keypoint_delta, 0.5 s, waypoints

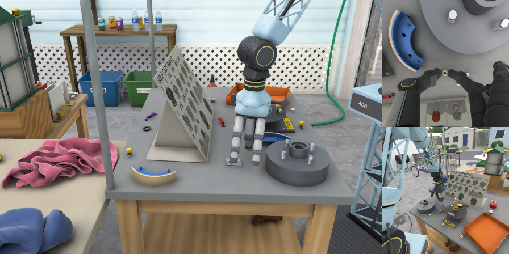R 178 507 924, 0 100 0, -28 0 -96, 12, tips 0 -20 175, 30 113 166, 0 15 178, -30 113 167. Base. Camera 555, 0 44 90, 100 1 0

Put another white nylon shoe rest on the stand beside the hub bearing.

R534445559503499485497499514t500504499i500497502m500494498r500488507 B500500500
